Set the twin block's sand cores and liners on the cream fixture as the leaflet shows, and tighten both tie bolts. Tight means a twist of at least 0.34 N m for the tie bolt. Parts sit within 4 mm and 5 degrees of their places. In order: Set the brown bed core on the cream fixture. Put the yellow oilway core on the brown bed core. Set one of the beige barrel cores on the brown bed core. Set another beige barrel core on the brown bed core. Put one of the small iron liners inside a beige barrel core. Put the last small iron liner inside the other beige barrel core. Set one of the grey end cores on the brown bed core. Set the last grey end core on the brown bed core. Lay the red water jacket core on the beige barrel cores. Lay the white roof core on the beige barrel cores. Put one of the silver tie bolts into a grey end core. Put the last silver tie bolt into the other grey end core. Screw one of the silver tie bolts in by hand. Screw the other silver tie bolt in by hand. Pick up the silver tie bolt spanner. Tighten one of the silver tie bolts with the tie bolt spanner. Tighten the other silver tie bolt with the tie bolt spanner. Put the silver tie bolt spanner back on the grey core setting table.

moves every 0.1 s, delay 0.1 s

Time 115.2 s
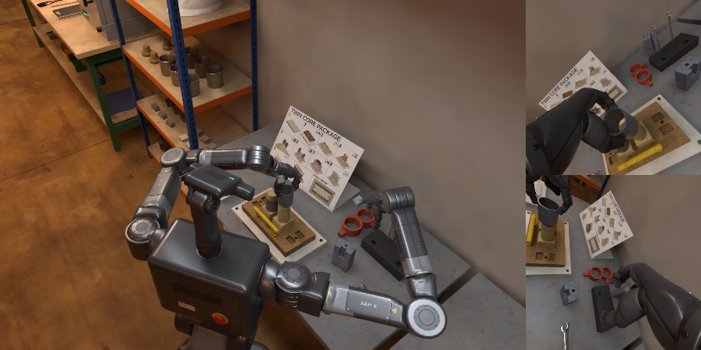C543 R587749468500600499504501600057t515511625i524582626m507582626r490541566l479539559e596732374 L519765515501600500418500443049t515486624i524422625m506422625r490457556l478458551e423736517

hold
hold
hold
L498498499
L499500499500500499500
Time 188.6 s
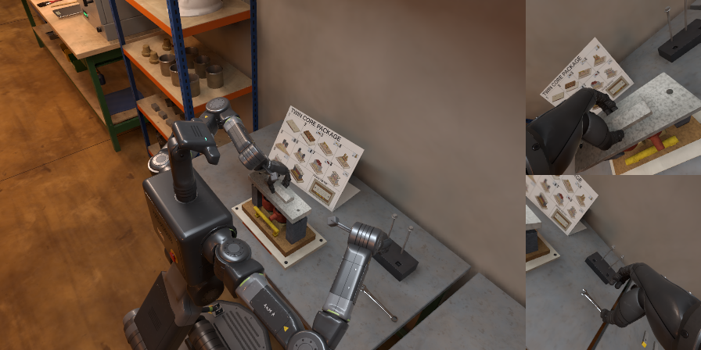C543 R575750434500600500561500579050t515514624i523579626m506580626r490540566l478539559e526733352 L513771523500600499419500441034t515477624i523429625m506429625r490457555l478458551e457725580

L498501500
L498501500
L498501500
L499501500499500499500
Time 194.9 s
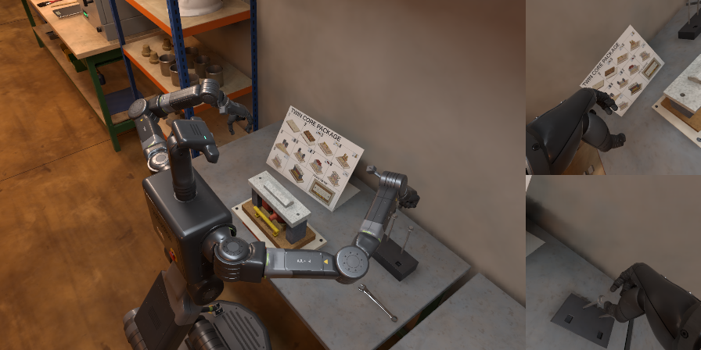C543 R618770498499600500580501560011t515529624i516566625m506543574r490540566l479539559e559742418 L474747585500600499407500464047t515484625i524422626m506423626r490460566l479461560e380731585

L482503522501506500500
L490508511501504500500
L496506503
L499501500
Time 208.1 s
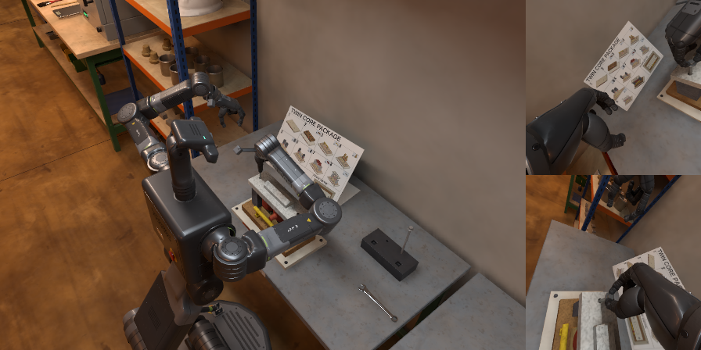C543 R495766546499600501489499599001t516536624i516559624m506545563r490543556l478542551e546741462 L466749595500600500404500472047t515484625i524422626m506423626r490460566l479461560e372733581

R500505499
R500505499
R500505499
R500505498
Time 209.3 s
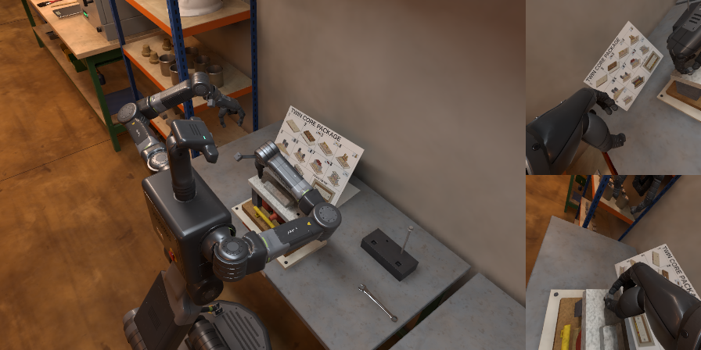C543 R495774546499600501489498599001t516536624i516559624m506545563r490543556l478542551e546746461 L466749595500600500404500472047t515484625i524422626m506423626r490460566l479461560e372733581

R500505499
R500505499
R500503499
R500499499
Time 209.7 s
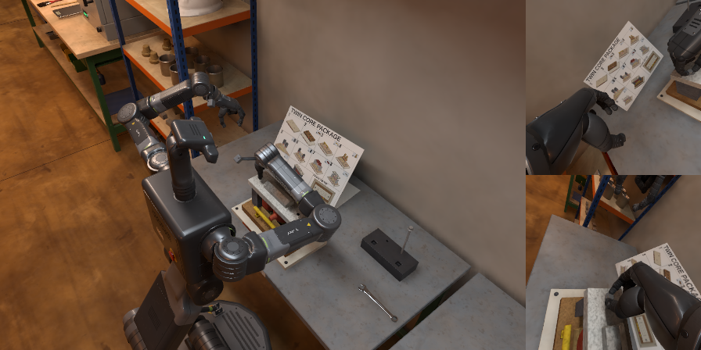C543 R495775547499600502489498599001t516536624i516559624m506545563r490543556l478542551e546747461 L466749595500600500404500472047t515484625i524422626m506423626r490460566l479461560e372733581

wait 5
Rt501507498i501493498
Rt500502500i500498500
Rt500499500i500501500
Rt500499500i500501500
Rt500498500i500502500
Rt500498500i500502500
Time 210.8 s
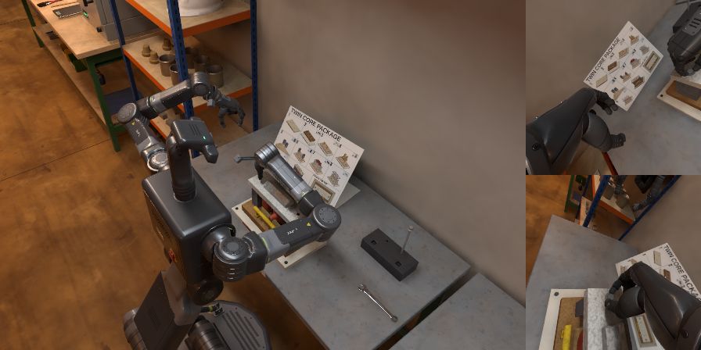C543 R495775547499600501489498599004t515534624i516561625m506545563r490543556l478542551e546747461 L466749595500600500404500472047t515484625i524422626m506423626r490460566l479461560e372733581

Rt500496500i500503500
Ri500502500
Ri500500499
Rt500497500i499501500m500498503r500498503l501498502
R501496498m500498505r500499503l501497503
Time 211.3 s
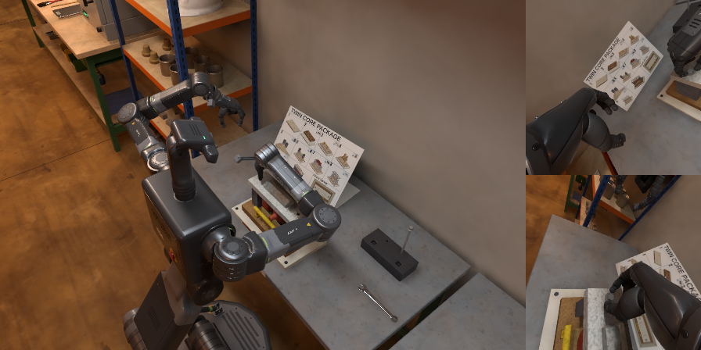C543 R495775547499600501489498599009t515530624i516563624m506545563r490543556l478542551e546747461 L466749595500600500404500472047t515484625i524422626m506423626r490460566l479461560e372733581

R501487498i499502501m500499507r500498507l500499504
R502478497500501500500t500498500i500503501r500499504l500499503
R509473494500506500500t500498500m500500503r500500502l500500502
R519473489500510500500m500500502r500500502l500500502
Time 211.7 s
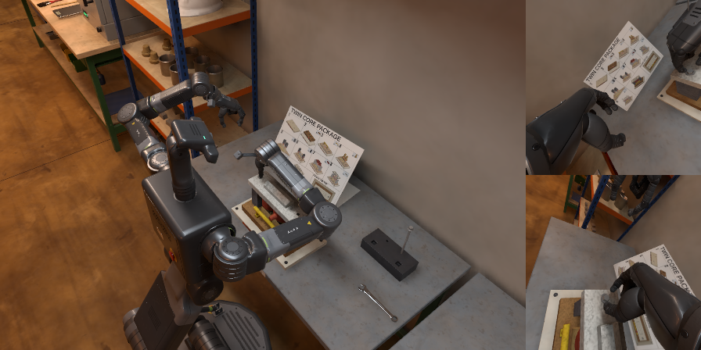C543 R496769546499600501491498600012t515528624i515566626m507543570r490541562l478539555e546745461 L466749595500600500404500472047t515484625i524422626m506423626r490460566l479461560e372733581

R533479481500512500500m500500502
R543484475500513500500m500500502
R549490473499513500500m500500502r500500502l501500502
R550494474499512500500m500500502
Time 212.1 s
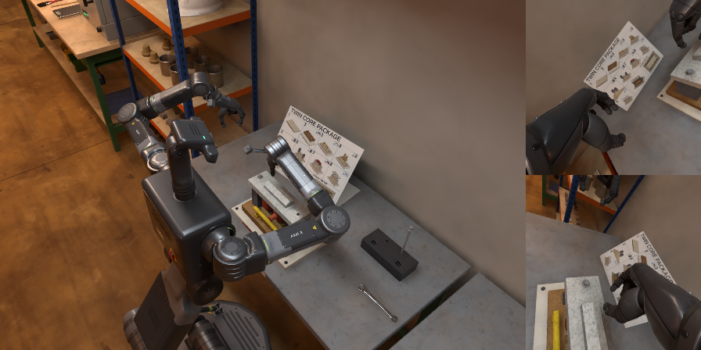C543 R510761538499600502509498600014t515526624i515567626m507543572r490541564l478540557e551740453 L466749595500600500404500472047t515484625i524422626m506423626r490460566l479461560e372733581

R551498475499512499500
R550499475500511499500r500499501l500500501e511499463
R550500475500511500500
R550501474500511500500
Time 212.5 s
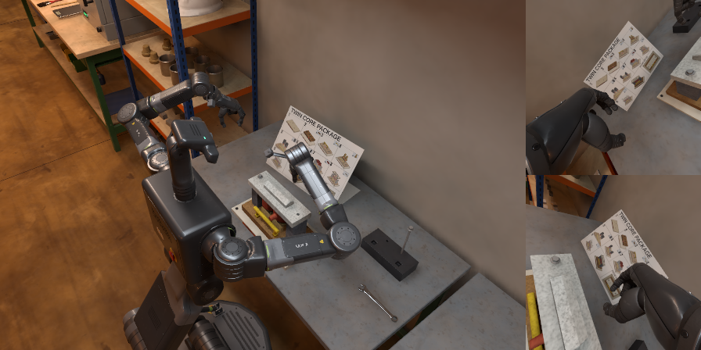C543 R531761528500600502525499597014t515526624i515567626m507543574r490541566l479539559e556740438 L466749595500600500404500472047t515484625i524422626m506423626r490460566l479461560e372733581

R550501474499512500500l500500501
R550500473499512499500
R549500473500511499500
R549500473500511500500
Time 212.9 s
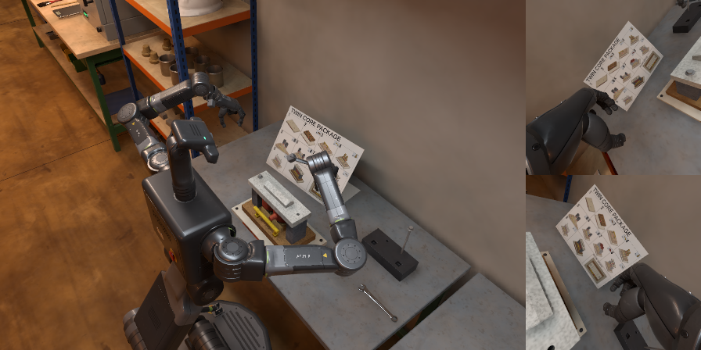C543 R552761518500600501541499591014t515526624i515567626m507543574r490540566l478539560e559741424 L466749595500600500404500472047t515484625i524422626m506423626r490460566l479461560e372733581

R550500473500511500500
R550499473500511500500e499498476
R549500473500510500500e499496479
R549499473499510499500
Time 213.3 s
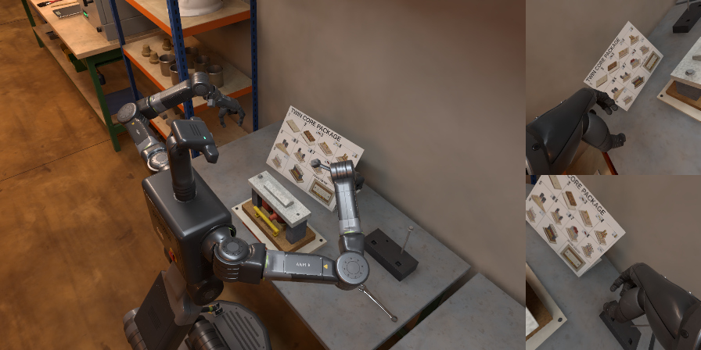C543 R573761507499600501555499584014t515526624i515567626m507543574r490540566l478539560e559742413 L466749595500600500404500472047t515484625i524422626m506423626r490460566l479461560e372732580

R549501473499510499500
R550500474500509500500
R551502475500509500500
R550503477500508499500
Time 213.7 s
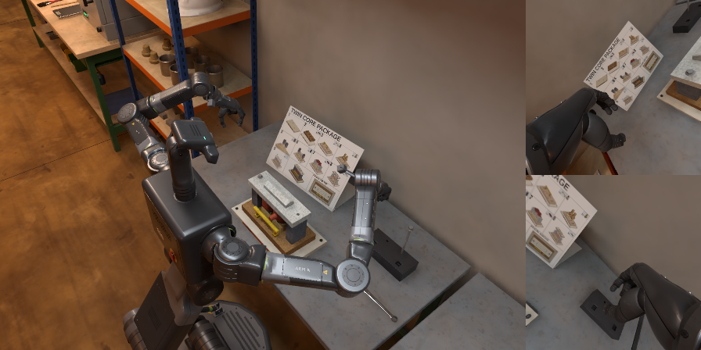C543 R594762496499600500566500575014t515526624i515567626m507543574r490540566l478539560e558741407 L466749595500600500404500472047t515484625i524422626m506423626r490460566l479461560e372733580

R550504478500508499500
R551505479500508500500
R551508480500508500500
R546512483500508499500e501497510
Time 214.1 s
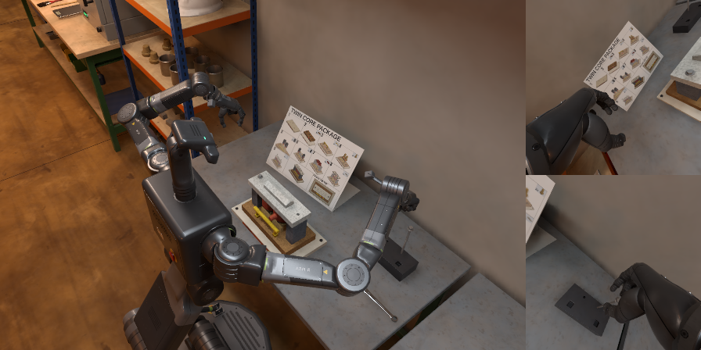C543 R616764488499600500574501567014t515526624i515567626m507543574r490540566l478539560e558741408 L466749595500600500404500472047t515484625i524422626m506423626r490460566l479461560e372733580

R533516488500509499500
R520515493500508499500
R508509497
hold
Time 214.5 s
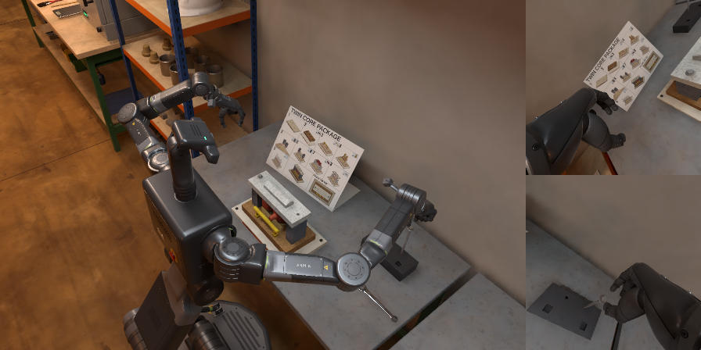C543 R628771483499600500581501559014t515526624i515567626m507543574r490540566l478539560e559741411 L466749595500600500404500472047t515484625i524422626m506423626r490460566l479461560e372733580

R499499499
R499499499
hold
R499504499
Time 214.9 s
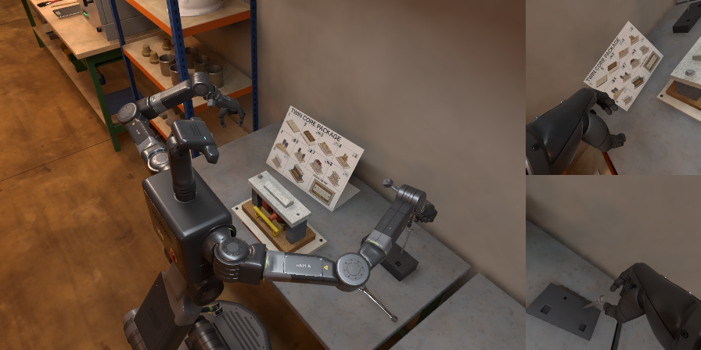C543 R628771483500600500581500559014t515526624i515567626m507543574r490540566l478539560e559741412 L466749595500600500404500472047t515484625i524422626m506423626r490460566l479461560e372733581

R499511500500501500500
R499515500
R499515500
R499509499
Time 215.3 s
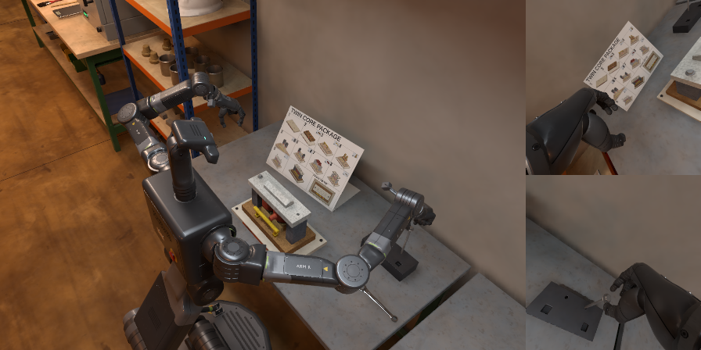C543 R628776484500600500582500558014t515526624i515567626m507543574r490540566l478539560e558743411 L466749595500600500404500472047t515484625i524422626m506423626r490460566l479461560e372733581

R499504499
hold
Rt500501500i500498500
Rt500505500i500494500
hold
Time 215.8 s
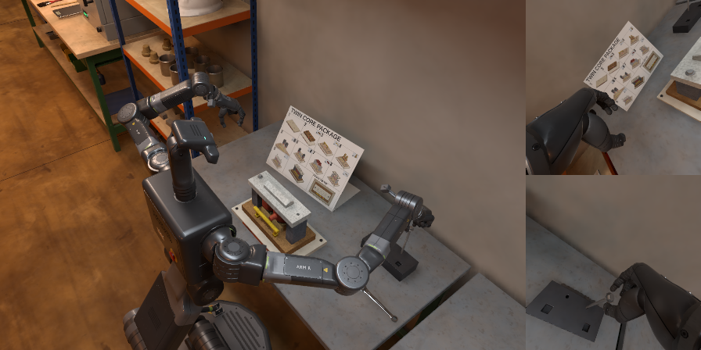C543 R628778484500600500582500558013t515526624i515567626m507543574r490540566l478539560e558744411 L466749595500600500404500472047t515484625i524422626m506423626r490460566l479461560e372733581

Rt500505500i500493500
Rt500504500i501493500
R500499499t500501500i500497499
Rt500506498i501493497m500501499r500500499l501500499
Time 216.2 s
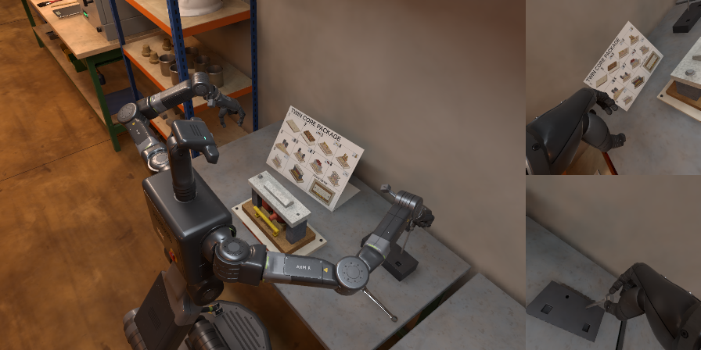C543 R628778484500600500582500558006t515531625i515560626m507543574r490540566l478539560e558744411 L466749595500600500404500472047t515484625i524422626m506423626r490460566l479461560e372733581

Ri501493497m500500498r500500497l501500497
Rt500509498i501492498m500500497
Rt501509498i501492498m500500497r500500497
Rt501510497i501491497m500500497r500500497l500500498
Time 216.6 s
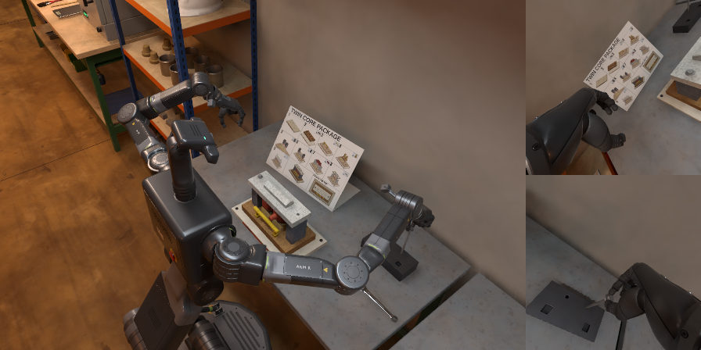C543 R628778484500600500582500558003t515532624i516557625m507543572r490540563l479539557e558744411 L466749595500600500404500472047t515484625i524422626m506423626r490460566l479461560e372733581

Rt501511497i502490497m500500497l500500498
Rt501512496i502488496m500500497r500500497l500500498
Rt501513496m500500497r500500497l500501498
R500497499
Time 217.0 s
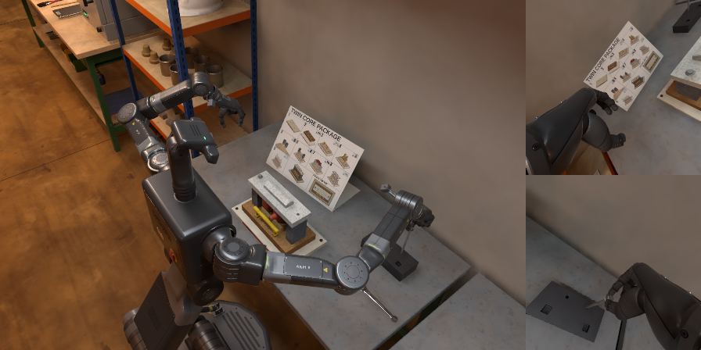C543 R628777484500600500582500558002t515533624i516556625m507544568r490540561l479540555e558744411 L466749595500600500404500472047t515484625i524422626m506423626r490460566l479461560e372733581

R500489499m500500497r500501498l500501498
R500479499
R499473499
R499471499t502513496m500501498r499501499l500501498
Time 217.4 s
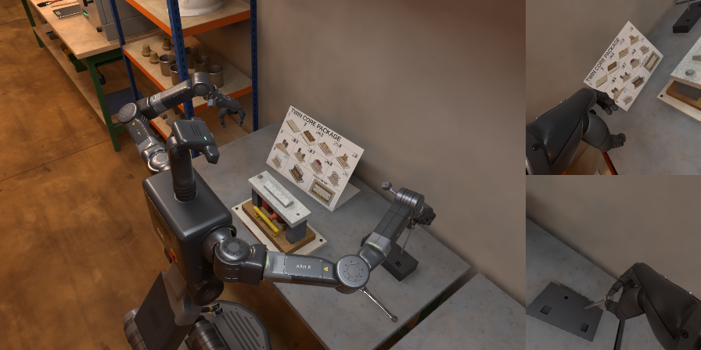C543 R628774484500600500582500558002t515533624i516556625m507544565r490541558l478541553e558742411 L466749595500600500404500472047t515484625i524422626m506423626r490460566l479461560e372733581

R499470499
R497468500500499500500
R491463502500498500500r500501499
R484457504500496500500e499480500
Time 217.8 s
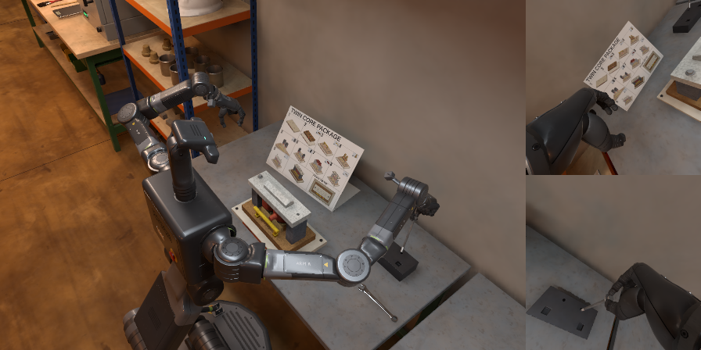C543 R628762484500600500581500558002t515533624i516556625m507545563r490541557l478542551e559737413 L466749595500600500404500472047t515484625i524422626m506423626r490460566l479461560e372733581

R474456506500493500500
R466459508500490500500
R459462509500488500500
R455466510501486500500
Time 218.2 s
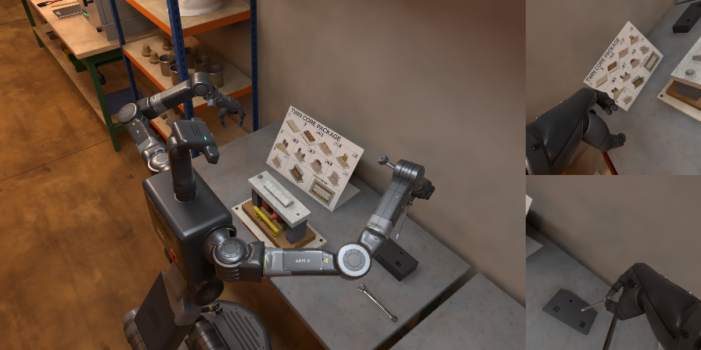C543 R618745487500600500575500566002t515533624i516556625m507545563r490542556l478542551e559730413 L466749595500600500404500472047t515484625i524422626m506423626r490460566l479461560e372733581

R452472510501484501500
R450476509500483501500
R449480509500482501500
R448483508501481501500e499495496
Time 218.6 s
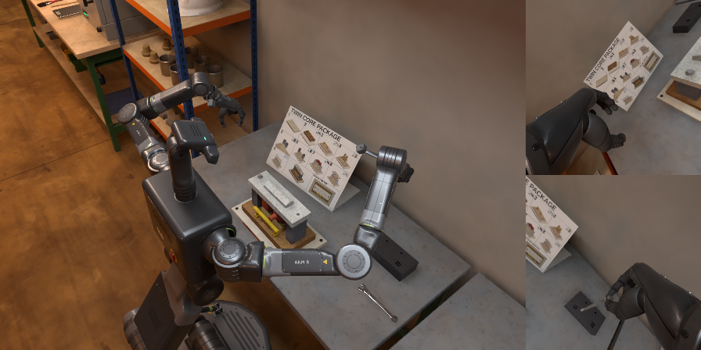C543 R599733491500600500559499580002t515533624i516556625m507545563r490542556l478542551e558727411 L466749595500600500404500472047t515484625i524422626m506423626r490460566l479461560e372733581

R446486508501480501500
R446488508500481501500
R445490508500482501500
R446492508500483501500
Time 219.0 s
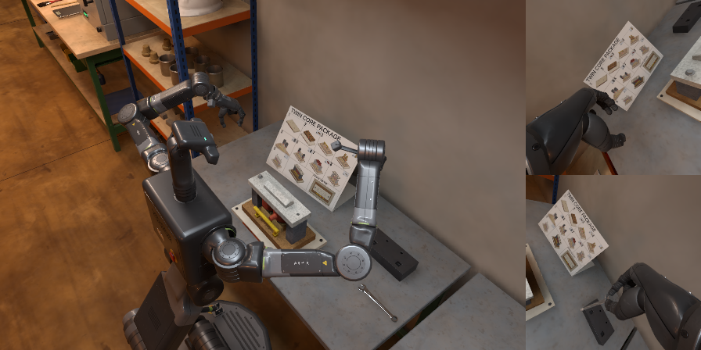C543 R576727495500600501535499594002t515533624i516556625m507545563r490542556l478542551e558726410 L466749595500600500404500472047t515484625i524422626m506423626r490460566l479461560e372733581

R445494507501484502500
R445495506501484502500
R445496505500484501500
R447498504500485501500
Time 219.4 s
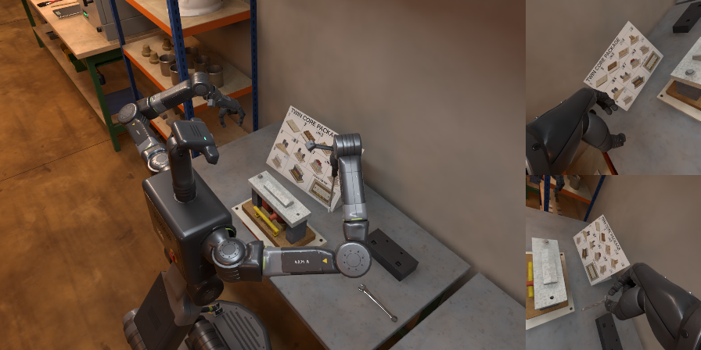C543 R553724498499600501512499599002t515533624i516556625m507545563r490542556l478542551e558726413 L466749595500600500404500472047t515484625i524422626m506423626r490460566l479461560e372733581

R451501503500486501500
R461506501500489502500e500500507
R474510500500493501500
R486512499500496501500
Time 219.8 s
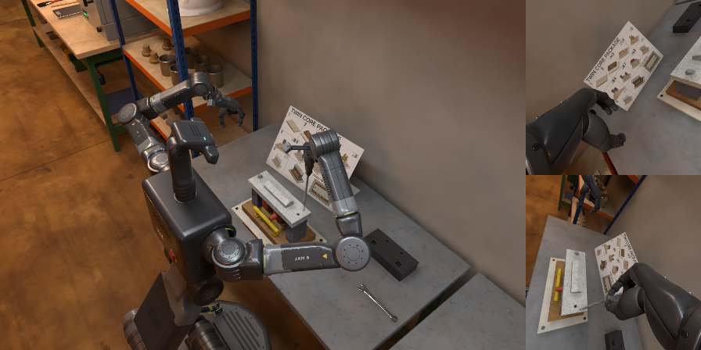C543 R533725499498600501493499600002t515533624i516556625m507545563r490542556l478542551e559726418 L466749595500600500404500472047t515484625i524422626m506423626r490460566l479461560e372733581

R495508499
hold
hold
hold
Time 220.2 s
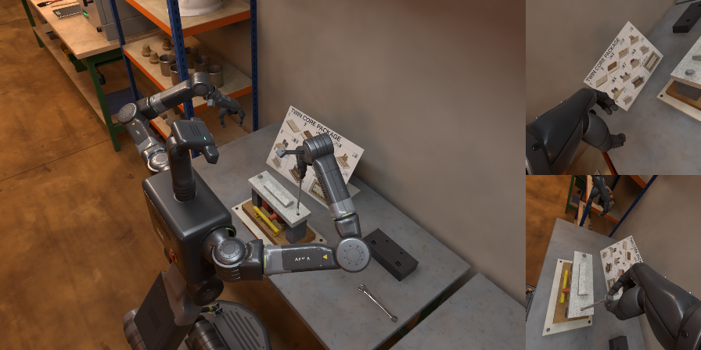C543 R530728499498600501489499599002t515533624i516556625m507545563r490542556l478542551e559727418 L466749595500600500404500472047t515484625i524422626m506423626r490460566l479461560e372733581

hold
hold
R501500498
hold
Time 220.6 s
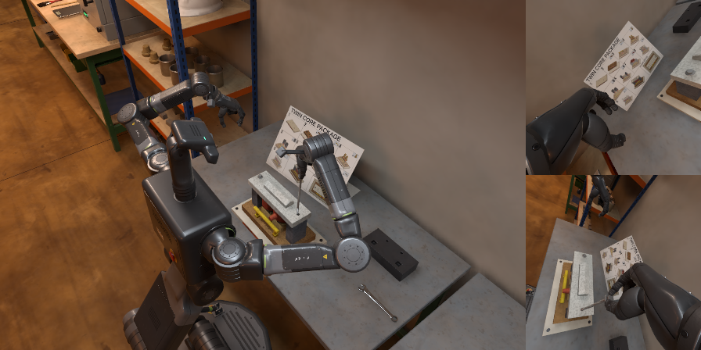C543 R530728500498600501489499599002t515533624i516556625m507545563r490542556l478542551e559727418 L466749595500600500404500472047t515484625i524422626m506423626r490460566l479461560e372733581

hold
hold
R501500501
R502500502
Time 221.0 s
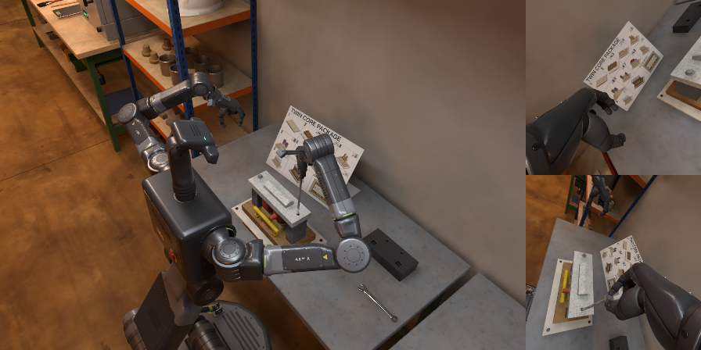C543 R530729499498600501489499599002t515533624i516556625m507545563r490542556l478542551e559727418 L466749595500600500404500472047t515484625i524422626m506423626r490460566l479461560e372733581

R503501503
R502501503
Rt503512496i502488495r500501499
hold
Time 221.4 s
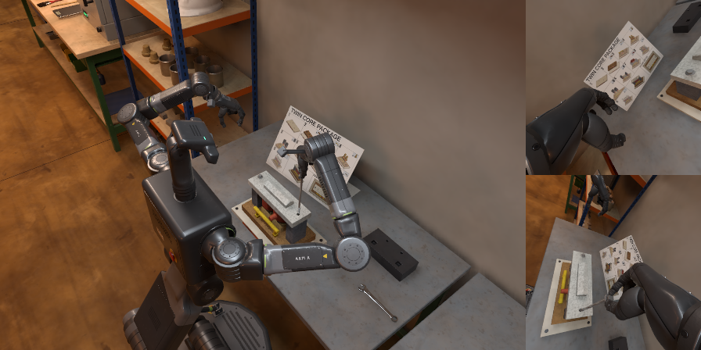C543 R530729501498600500489499599002t515533624i516556625m507545563r490542556l478542551e559728419 L466749595500600500404500472047t515484625i524422626m506423626r490460566l479461560e372733581

hold
R500500498
R500503498
R500505499
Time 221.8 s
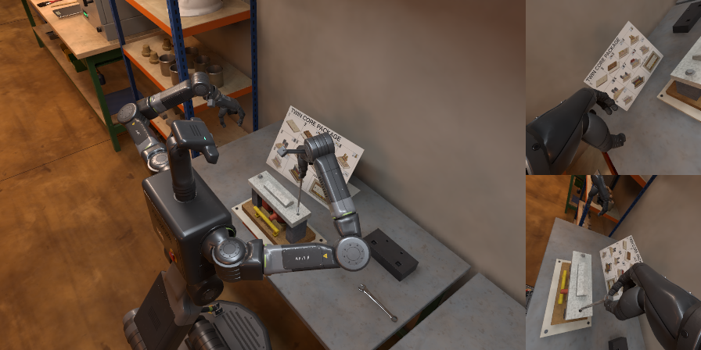C543 R530730501498600501489499599002t516533624i516556625m507545563r490543556l478542551e559728419 L466749595500600500404500472047t515484625i524422626m506423626r490460566l479461560e372733581

R500505499
R500505499
R500505498
R501499498
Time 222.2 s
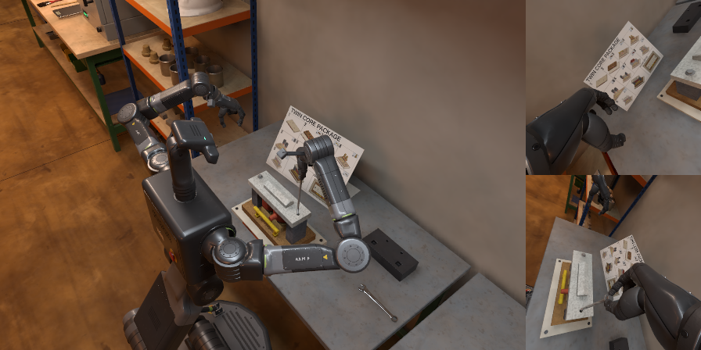C543 R530731501498600501489499599002t516533624i516556625m507545563r490543556l478542551e559729418 L466749595500600500404500472047t515484625i524422626m506423626r490460566l479461560e372733581

hold
Rt501513497
hold
hold
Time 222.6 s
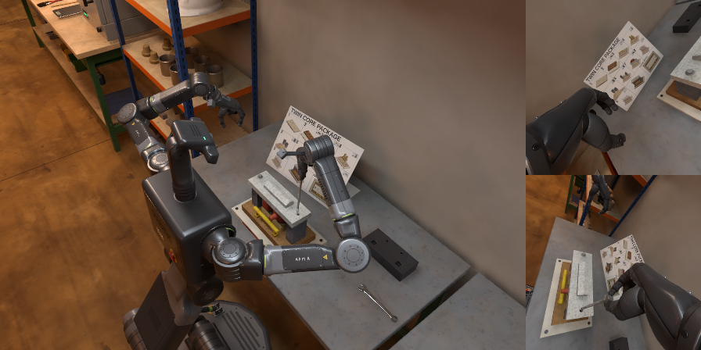C543 R530731501498600501489499599002t516533624i516556625m507545563r490543556l478542551e559729418 L466749595500600500404500472047t515484625i524422626m506423626r490460566l479461560e372733581

hold
R500495499
R500490499
R500491499
hold
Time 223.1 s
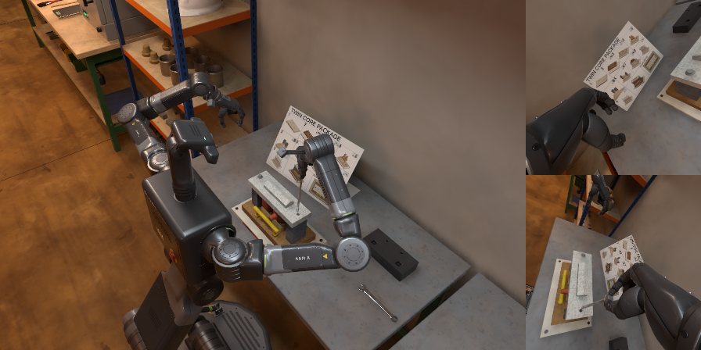C543 R530730501498600500489499599002t516533625i516556625m507545563r490543556l478542551e559728419 L466749595500600500404500472047t515484625i524422626m506423626r490460566l479461560e372733581

hold
R501499498
R502500496
R502501495
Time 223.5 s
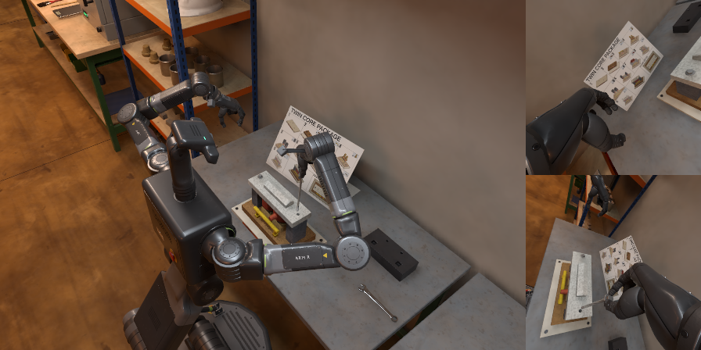C543 R530729501498600501489499599002t516533625i516556625m507545563r490543556l478542551e559727419 L466749595500600500404500472047t515484625i524422626m506423626r490460566l479461560e372733581

R502502494
R502503495t500513496i502488496
R502504496
R501505498
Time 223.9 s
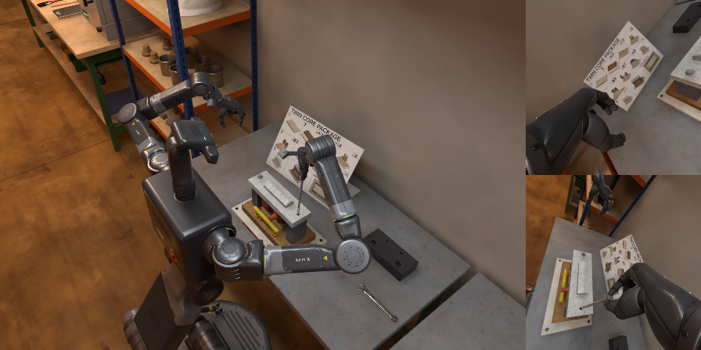C543 R531730499498600501489499599002t516533624i516556625m507545563r490543556l478542551e559728417 L466749595500600500404500472047t515484625i524422626m506423626r490460566l479461560e372733581

R501505499
R500505499
R500499499
R501499498
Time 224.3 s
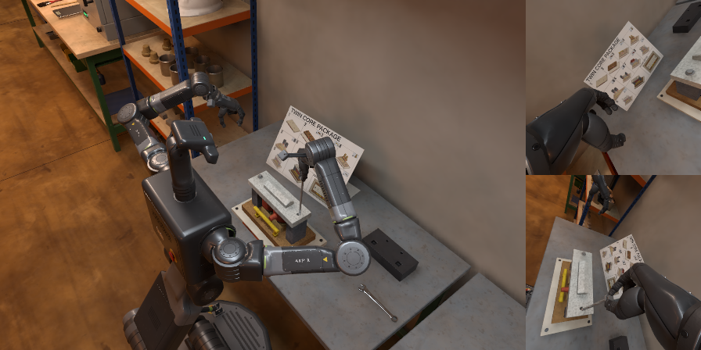C543 R531731499498600501489499599002t515533624i516556625m507545563r490543556l478542551e559730417 L466749595500600500404500472047t515484625i524422626m506423626r490460566l479461560e372733581

hold
hold
hold
hold
R500493499
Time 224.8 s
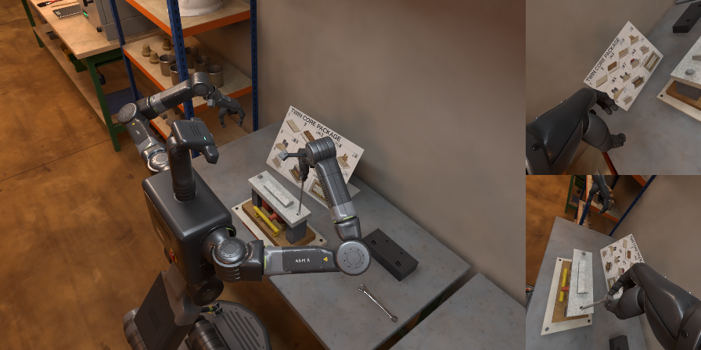C543 R531731499498600501489499599002t515533624i516556625m507545563r490543556l478542551e559729417 L466749595500600500404500472047t515484625i524422626m506423626r490460566l479461560e372733581

R500488499
R500490499
hold
R501499498
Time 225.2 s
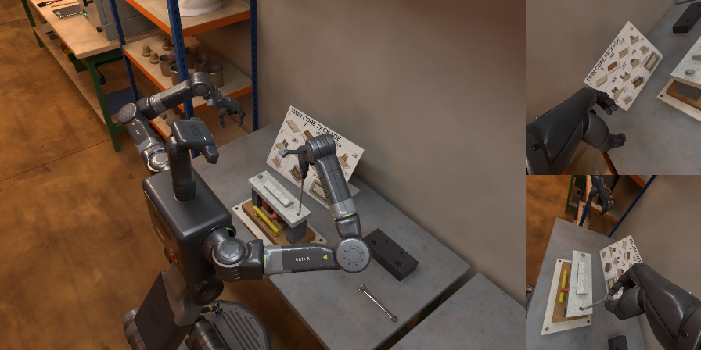C543 R531728500498600500489499599002t515533624i516556625m507545563r490543556l478542551e559728418 L466749595500600500404500472047t515484625i524422626m506423626r490460566l479461560e372733581

hold
hold
R500500499
R499502500
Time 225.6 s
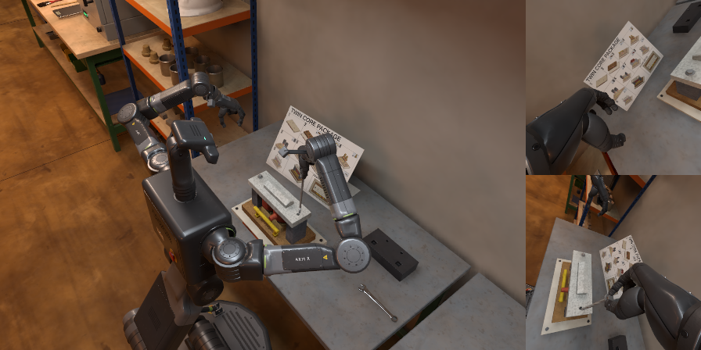C543 R531728499498600501489499599002t515533624i516556625m507545563r490543556l478542551e559728418 L466749595500600500404500472047t515484625i524422626m506423626r490460566l479461560e372733581

R498503501
R498504501
R499505500
R500505499
